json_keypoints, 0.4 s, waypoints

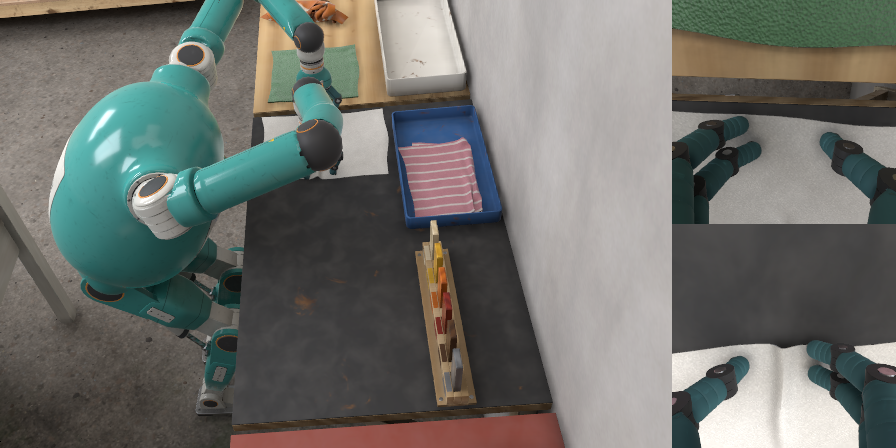R 374 69 18, -1 0 -100, -100 3 1, 48, tips 0 -38 146, 12 27 147, -12 28 147. L 379 290 17, 0 0 -100, 100 -2 0, 53, tips 0 39 146, 12 -37 146, -12 -26 146. Base. Camera 468 -1194 1201, -3 67 -74, 100 -4 -8
{"right": {"points": [375.3, 69.5, 137.7, 407.9, 68.2, 17.3, 339.8, 70.4, 18.2], "thumb": [0.0, -37.9, 145.9], "index": [11.5, 26.8, 147.3], "middle": [-11.5, 27.7, 147.2]}, "left": {"points": [379.7, 290.2, 137.1, 416.1, 289.1, 17.1, 342.7, 290.4, 17.2], "thumb": [0.0, 38.9, 145.9], "index": [11.5, -36.8, 146.4], "middle": [-11.5, -26.5, 146.3]}, "base": [0.0, 0.0, 0.000]}

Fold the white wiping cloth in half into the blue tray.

{"right": {"points": [377.2, 69.9, 134.9, 408.1, 67.7, 14.6, 344.3, 70.7, 15.1], "thumb": [0.0, -36.4, 145.9], "index": [11.5, 26.2, 146.1], "middle": [-11.5, 23.5, 146.5]}, "left": {"points": [380.5, 290.2, 133.8, 414.6, 288.2, 13.4, 343.9, 290.7, 14.2], "thumb": [0.0, 39.0, 146.2], "index": [11.5, -37.0, 146.5], "middle": [-11.5, -20.3, 146.3]}, "base": [0.6, 0.5, -0.001]}
